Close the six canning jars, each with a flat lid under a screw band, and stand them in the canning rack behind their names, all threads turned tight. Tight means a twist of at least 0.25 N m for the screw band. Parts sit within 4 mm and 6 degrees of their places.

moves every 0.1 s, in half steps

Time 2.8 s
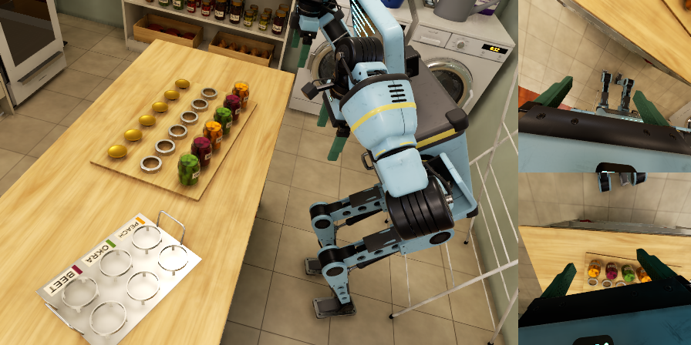C544 R551631508499600500509500400110e570613574 L563634415500600500491500600110e592616354

hold
B501501501
B504504504
B508508508
B512513512
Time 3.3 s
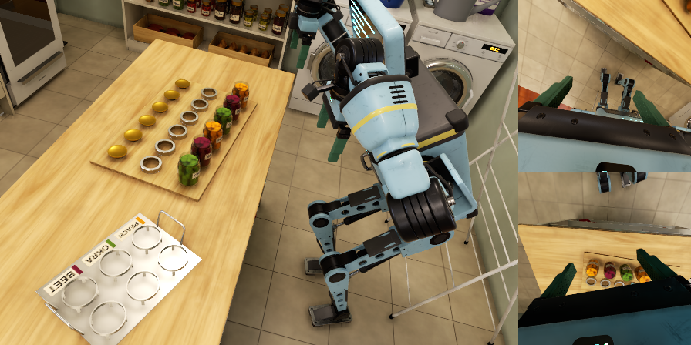C544 R550631506499600500509500400110e567613571 L562633414500600500491500600110e592616352

B516518516
B520521519
B524524522
B526528525
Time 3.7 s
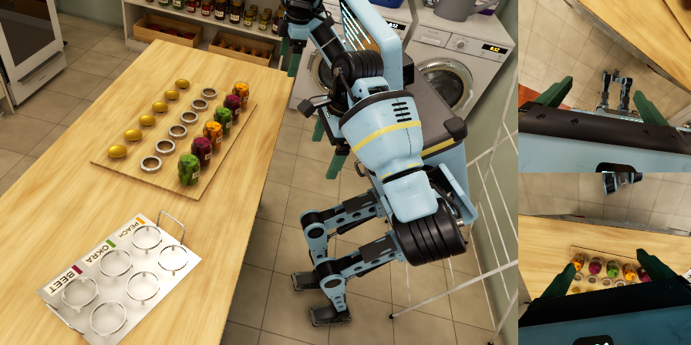C544 R541631490499600500515500401110e554613557 L558633398500600500485500599110e591616339

B529531528
B531534531
B533536533
B534537534
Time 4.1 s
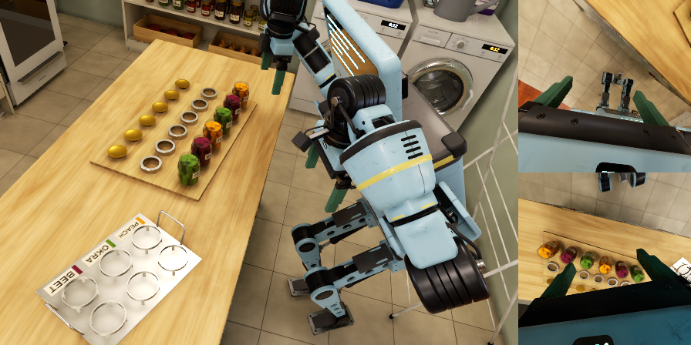C544 R528631464499600500524500403110e536613532 L554634374500600500476500597110e592616318

B535538535
B536540536
B536540536
B536540536
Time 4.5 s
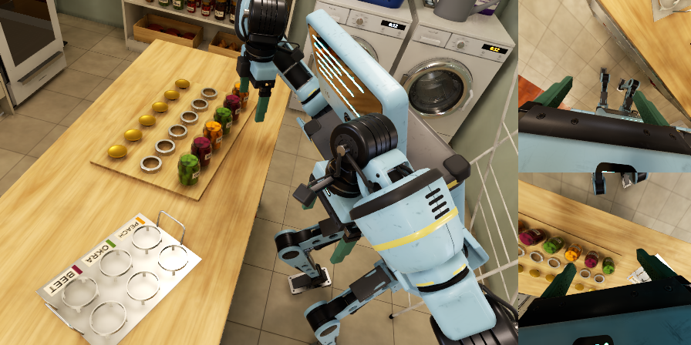C544 R516631432499600500534500406110e517613500 L551634345500600500466500594110e595616294

B536539535
B535537534
B533535533
B531533531
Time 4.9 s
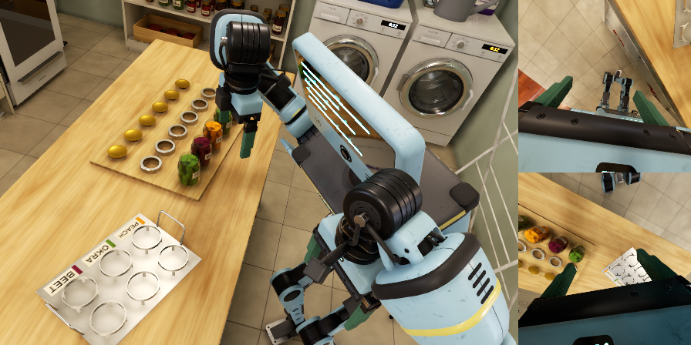C544 R507631400499600500544500410110e501613468 L552634317500600500456500590110e601616271

B528531528
B526528526
B523525523
B520521519
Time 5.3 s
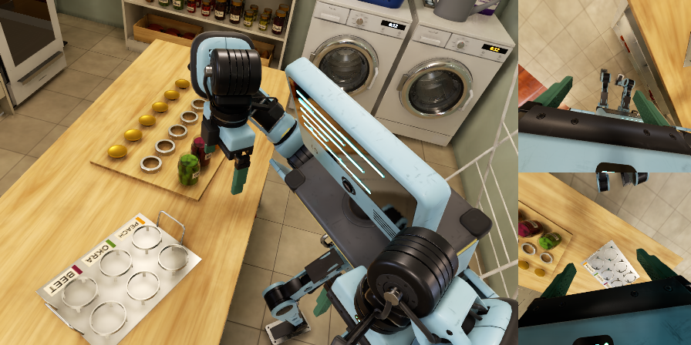C544 R504631375499600500551500414110e492613443 L554634296500600500449500586110e607616254

B516517515
B512513512
B508509508
B504504504
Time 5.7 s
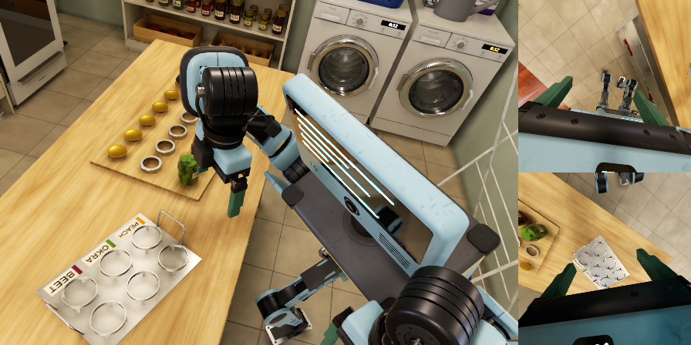C544 R503631364499600500554500416110e488613430 L556634287500600500446500584110e610616246

hold
hold
hold
hold
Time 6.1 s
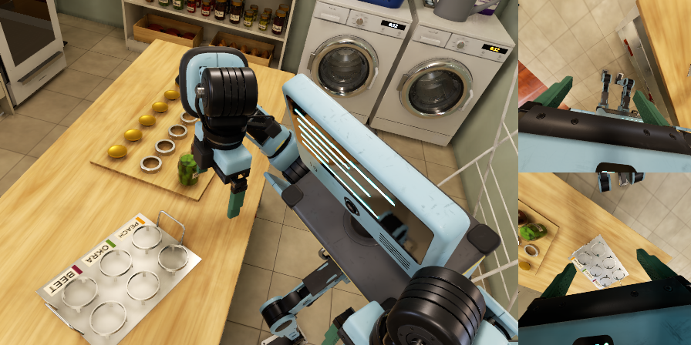C544 R503631363499600500554500416110e488613430 L556633287500600500446500584110e610616246

hold
R500496500 L500496500
R502486501e503486502 L502486501e503486502
R502474501e505474503 L502474501e505472503
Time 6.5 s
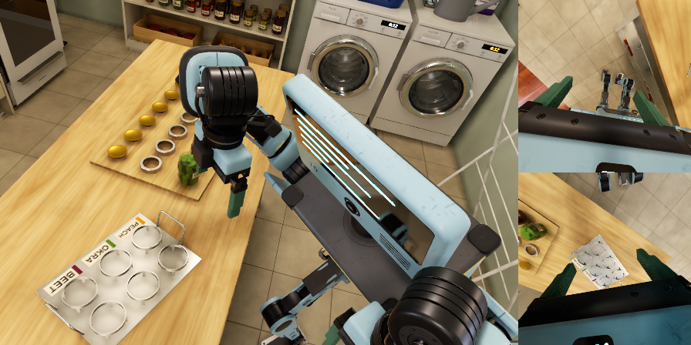C544 R503629363499600500554500416110e489612430 L556632286500600500446500584110e611615246

R502464501e507462504 L502464501e507462504
R502456501e508456503 L502456501e506458506
R500446500499500502500e510452499 L500446500499500502500e503452509
R500446500e510454499 L500448500e503452509
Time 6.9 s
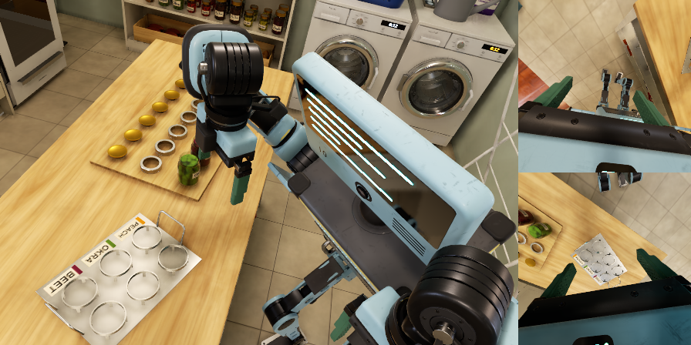C544 R503620363499600499554500416110e490603430 L557622286499600500446500584110e612606248

R500454500e509456501 L500454500e503456507
R500458500e506458502 L500458500e504458505
R500458500e506458502 L500458500e504458505
R500458500e508458503 L500458500e504456505
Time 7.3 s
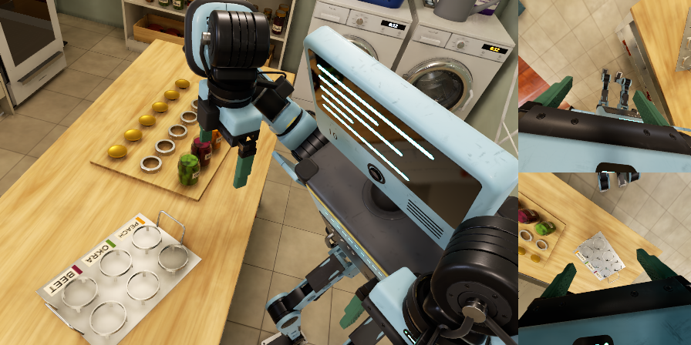C544 R503610363499600499554500416110e492594430 L557613287499600500446500584110e612596249

R500456500e508456503 L500456500e504456505
R500452500e507454500 L500454500e503454507
R500454500e506456502 L500456500e504456505
R500456500e506456502 L500456500e504456505
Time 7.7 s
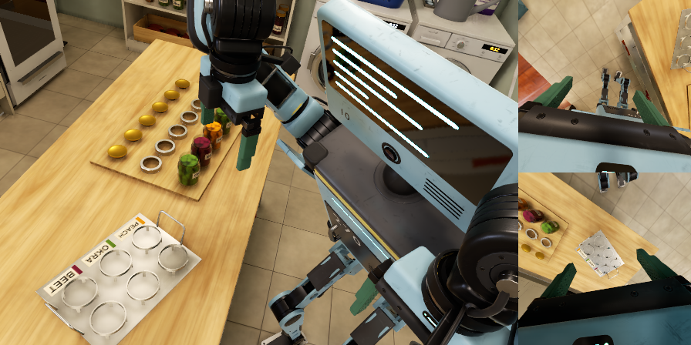C544 R503600363498600499554500416110e494584431 L557603287499600500446500584110e613587251

R500456500e508456503 L500456500e504456505
R500458500e506458502 L500458500e504456505
R500460500e506458502 L500458500e504458505
R500462500e506460502 L500460500e504460505
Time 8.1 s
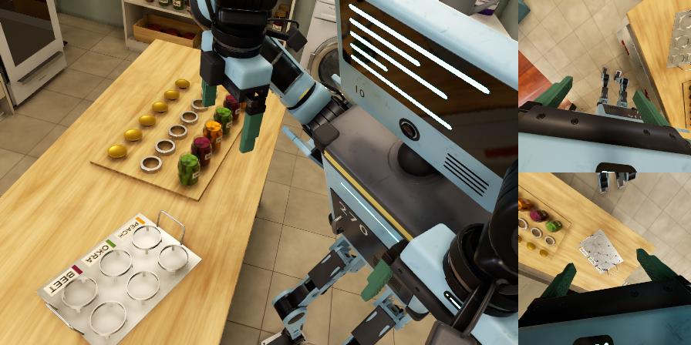C544 R503590363498600499554500416110e495574431 L557593287499600500446500584110e614577252

R498468499e503464502 L498468499e503464502
R497480498e501470506 L497482498e504470501
R497494498501500498500 L497494498501500498500
L498502499
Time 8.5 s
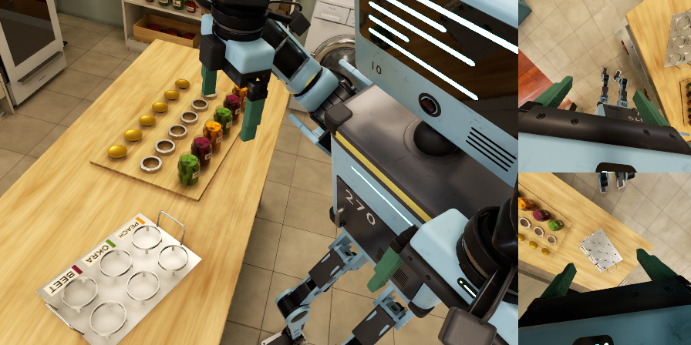C544 R503586363499600500554500416110e496568431 L556589286500600500446500584110e615571252

R498502499
hold
hold
R494500508500488500460e501500510 L492506509499506512482
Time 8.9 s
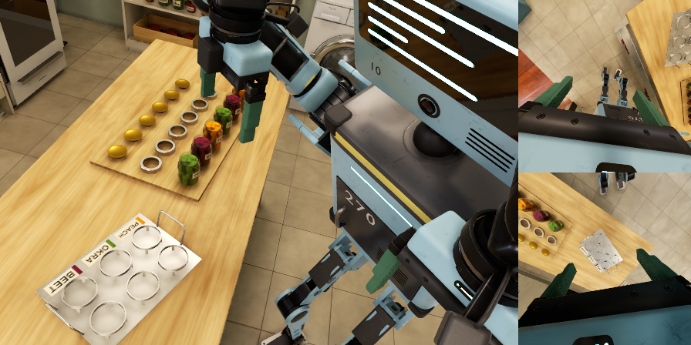C544 R503586363499600500554500416110e495569431 L556589286500600500446500584110e614571252

R485506519501472498460e498506521 L481518518500514522500
R470528538499458497469e486526539 L466538533499522533500
R454554554498446499500e477550557 L453554548500528543500
R441572566500440500500e476564571 L443566563500532550500
